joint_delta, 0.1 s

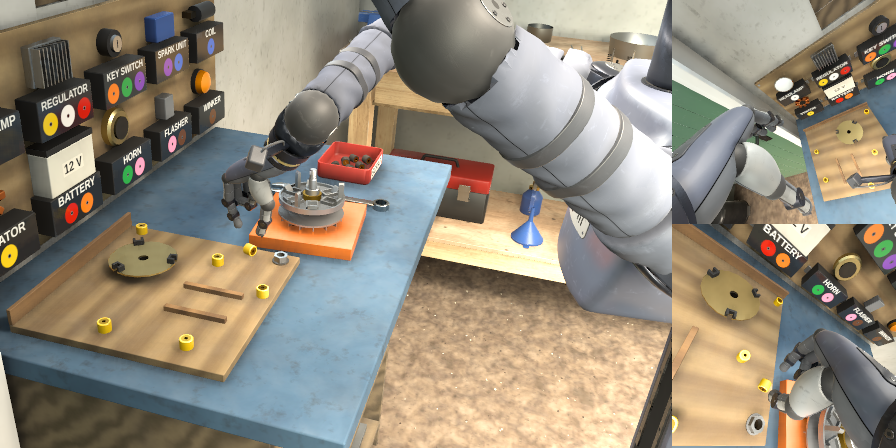R joints 104 14 -108 90 67 -84 100, 592 -40 66, -3 -6 -100, 93 -37 0, 15, tips 15 26 124, 15 69 126, 6 43 74, -10 40 66, -21 39 59. L joints 125 20 -75 65 -100 104 -132, 579 119 443, 0 0 -100, -100 -9 0, 96, tips 15 12 123, 21 -106 124, 4 -106 125, -13 -107 122, -28 -104 102. Torso joints 604. Base. Camera 331 877 570, 12 -88 -46, -98 -17 6

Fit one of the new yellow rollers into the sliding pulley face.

R481500503500489484587501t500500500i500500500m500500500r500500500l500500499 L500500500501500500500500 B500500500
